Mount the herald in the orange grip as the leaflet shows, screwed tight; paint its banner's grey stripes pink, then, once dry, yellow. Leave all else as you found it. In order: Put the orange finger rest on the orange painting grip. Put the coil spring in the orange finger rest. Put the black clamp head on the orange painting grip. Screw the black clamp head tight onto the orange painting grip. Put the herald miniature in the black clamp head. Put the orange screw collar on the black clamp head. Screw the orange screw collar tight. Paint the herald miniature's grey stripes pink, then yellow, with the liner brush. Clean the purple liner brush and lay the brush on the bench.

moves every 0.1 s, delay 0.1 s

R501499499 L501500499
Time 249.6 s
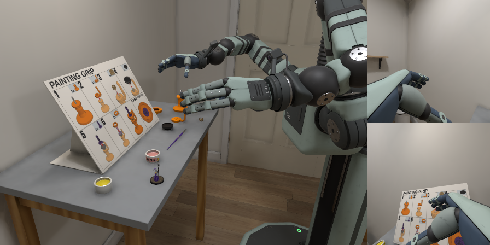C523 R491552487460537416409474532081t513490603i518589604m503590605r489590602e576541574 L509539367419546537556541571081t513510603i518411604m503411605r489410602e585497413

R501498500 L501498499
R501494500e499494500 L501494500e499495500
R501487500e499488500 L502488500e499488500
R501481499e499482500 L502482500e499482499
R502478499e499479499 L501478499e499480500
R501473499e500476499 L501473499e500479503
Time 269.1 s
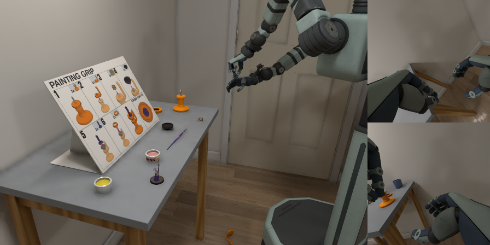C523 R564601596443542430423500564048t513509605i518570606m503570605r490570602e669542616 L562580582500600499594499465000t512468603i516460605m505464558r491466551e600471540

R500524499e498526498 L500525500e498526503
R500526499e498528497 L500527500e497527505
R500524499e498525498 L500524499e498525503
R501522499e499524499 L501522499e499523502
R501520499e499522499 L501520499e499522501
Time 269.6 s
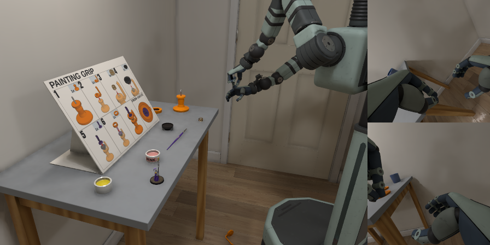C523 R564614596443542430423500564048t513509605i518570606m503570605r490570602e669555616 L562593582500600499594499465000t512468603i516460605m505464558r491466551e600484542

R501521499e499522499 L501520499e499522501
R500521499e499522499 L501520499e499523501
R500519499e500522500 L500520499e499522500
R501520499e500522500 L500520499e499523501
R501519500e500521500 L500520499e499522501
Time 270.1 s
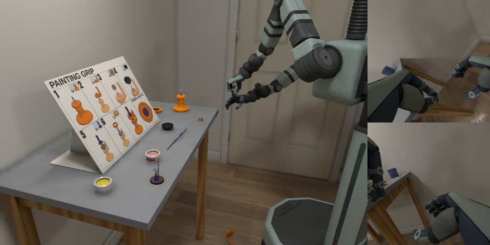C523 R564625595443542430423500564048t513509605i518570606m503570605r490570602e669566616 L562604582500600499594499465000t512468603i516460605m505464558r491466551e600495541

R501522500e499523499 L501521499e499523502
R500521499e499523499 L501521499e499523502
R500521499e499522499 L501520499e499522501
R500519499e499521500 L501520499e499522501
R501519499e500521500 L500519499t500497499e499522501
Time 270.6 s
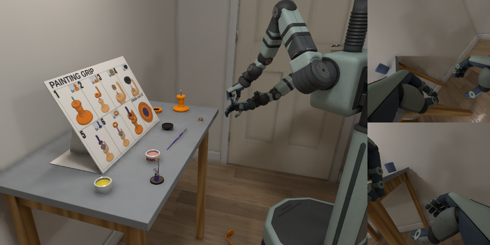C523 R564636596443542430423501564048t513509605i518570606m503570605r490570602e669577616 L562615582500600499594499465000t512468603i516460605m505464558r491466551e600506542

R501519499e500521500 L500520499e499522501
R501519500e500522500 L500520500e499522501
R500520500e499522500 L501520500i500499500e499523501
R500522499e499523499 L501521499e499523501
R500521499e499523499 L500521499e499523501
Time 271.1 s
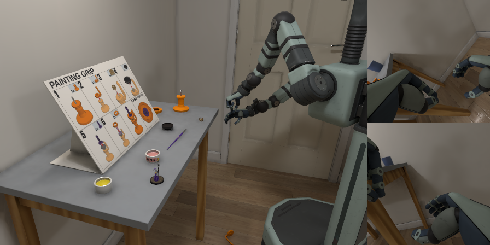C523 R564647596443542430423501564048t513509605i518570606m503570605r490570602e669588616 L562626582500600499594499465000t512468603i516460605m505464558r491466551e600517541

R501521499e500522500 L500521499i500499500e499523501
R501521499e499523499 L500521500e499523501
R501521499e499523499 L501521499e499523501
R500519499e499522500 L501520499i500499500e500522501
R500520500e499522499 L501521499e499523501
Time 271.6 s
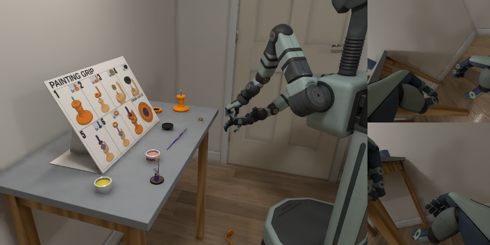C523 R564658595443542430423500564048t513509605i518570606m503570605r490570602e669599616 L562637582500600499594499465000t512468604i516460605m505464558r491466551e600528541

R501522500e499524499 L500522499e499524502
R501521499e500523499 L500520500e499522501
R500520499e500522499 L500520500i500499500e499522501
R500520499e499522499 L501520499e499522501
R500520499e499522499 L501521499e499522501
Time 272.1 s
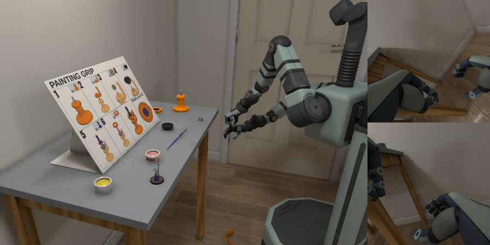C523 R564669595443542430423500564048t513509605i518570606m503570605r490570602e669610616 L562648582500600499594499465000t512468604i516460605m505464558r491466551e600539541

R501519500e499521500 L500519499e500521500
R501520500e500521500 L500520499e499522500
R501520500e500522500 L500520499i500499500e499522500
R500521499e499523499 L501521500e499523501
R500522499e499523499 L501521500e499523502
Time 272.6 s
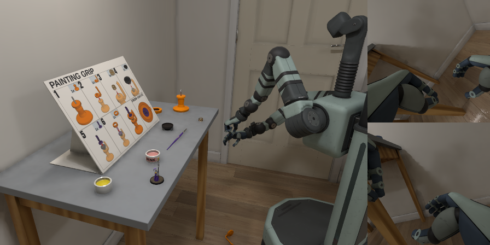C523 R564680596443542430423500564048t513509605i518570606m503570605r490570602e669621616 L562659582500600499594499465000t512468604i516460605m505464558r491466551e600550541

R500521499e499522499 L501520499e499522501
R501519499e500521500 L500520499e500522501
R501517500e500520501 L500518499i500499500e500521500
R500515500e501518501 L500515500e500519498
R500512500e500515501 L500512500e500516498
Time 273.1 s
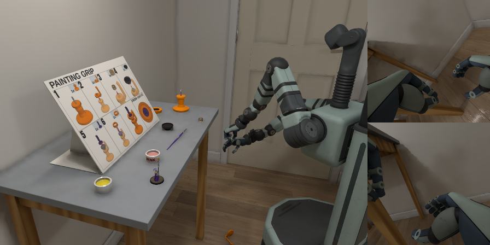C523 R564691596443542430423500564048t513509605i518570606m503570605r490570602e669632616 L562670582500600499594499465000t512468604i516460605m505464558r491466551e600561541

R500508499e500511500 L500509499e500512499
R501505500 L500505499t501496499e499507501
Li500499500
hold
R500500499
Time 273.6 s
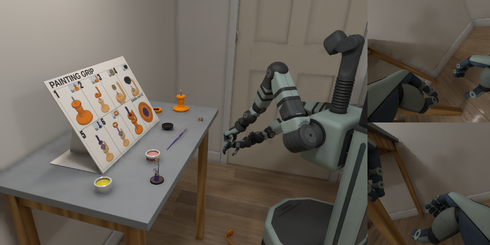C523 R564694596443542430423500564048t513509605i518570606m503570605r490570602e669636616 L562673582500600499594499465000t512468604i516460605m505464558r491466551e600566540

hold
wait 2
R500503500e499505499 L501503499e499505501
R500509499e499511499 L501509499e499511501
R501516499e500517500 L501516500e499518501
R501521500e500522499 L500521500e499523502
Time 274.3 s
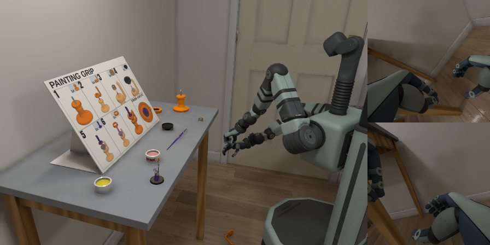C523 R564697595443542430423500564048t513509605i518570606m503570605r490570602e669638616 L562676582500600499594499465000t512468604i516460605m505464558r491466551e600568540

R500526500e499526498 L500526500t500497499i500499500e499526504
R500527499e498527498 L500527499e498527505
R500524499e499525499 L500524499e499525503
R500521500e500523500 L500521499e499523501
R501520500e500523500 L501521500i500499500e499523501
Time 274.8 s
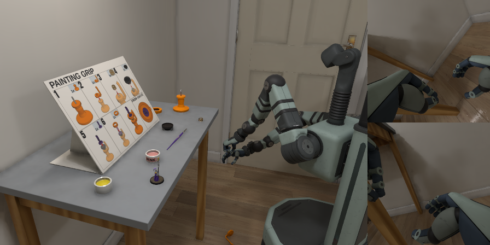C523 R564710595443542430423500564048t513509605i518570606m503570605r490570602e669651616 L562689582500600499594499465000t512468604i516460605m505464558r491466551e600580542

R501520500e500521500 L501520500e499522500
R500520499e499521500 L500520500e500522500
R500522499e499524499 L500522499i500499500e499523501
R500522499e500524499 L500522499e499524502
R500521500e500522500 L501521499e499522501
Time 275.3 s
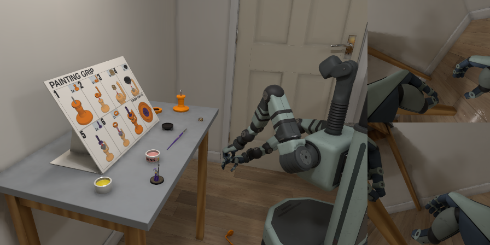C523 R564721595443542430423501564048t513509605i518570606m503570605r490570602e669662616 L562700582500600499594499465000t512468604i516460605m505464558r491466551e600591541

R500520500e500522500 L500520500i500499500e500522501
R500520500e500522500 L500520500e500522501
R501520500e500521500 L500520500e499522500
R501519500e500521500 L501519499e499522499
R500516499e501519501 L501517499i500499500e500520498
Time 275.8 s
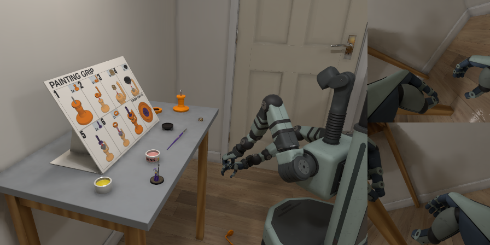C523 R564732595443542430423500564048t513509605i518570606m503570605r490570602e669673616 L562711582500600499594499465000t512468604i516460605m505464558r491466551e600602541

R500511499e501515501 L500511499e501515498
R500505500 L500505500e500508499
hold
hold
Li500499500
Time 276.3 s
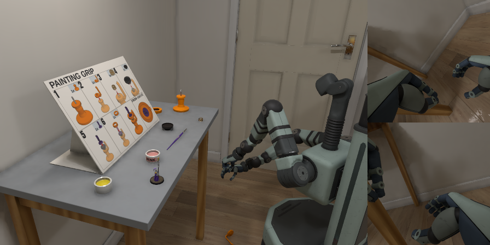C523 R564736596442542430423500564048t513509605i518570606m503570605r490570602e669679616 L562715582500600499594499465000t512468604i516460605m505464558r491466551e600608540

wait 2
Lt500501500i500493501m500500502
Lt500512502i499479504m499501515r500500501
Lt499531502i502461502m499482539r500500502
Lt500539500i505454498m500461545r500500504
Lt501531498i505467496m501452532
